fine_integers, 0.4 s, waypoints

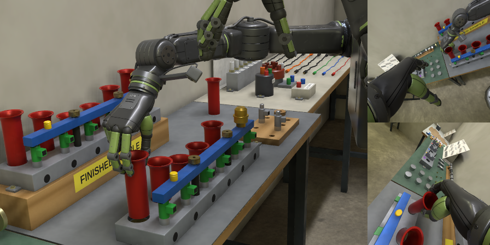R 515 265 155, 1 4 -100, 33 94 4, 35, tips 15 20 124, 24 70 126, 6 71 125, -10 43 56, -22 42 51. L 282 383 395, 0 0 -100, -100 0 0, 96, tips 15 12 123, 21 -106 124, 4 -106 125, -13 -107 122, -28 -104 102. Base. Camera 197 1100 519, 24 -92 -30, -97 -24 -4
51475,26477,15454,5176,30934,637,3538,1540,2017,12410,2383,7014,12559,600,7095,12464,-1000,4328,5567,-2186,4198,5076,28161,38287,39515,22203,-22191,-7,9600,1507,1199,12309,2108,-10566,12423,400,-10619,12530,-1253,-10690,12154,-2813,-10437,10222,0,0,0

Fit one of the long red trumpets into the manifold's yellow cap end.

51489,26430,13590,5144,30839,645,2046,1652,3114,12227,2286,6338,12437,602,6740,12367,-1012,4356,5547,-2124,4122,5137,28175,38280,39516,22205,-22196,-11,9600,1507,1199,12309,2108,-10564,12424,400,-10618,12530,-1253,-10691,12154,-2813,-10437,10222,2,6,3
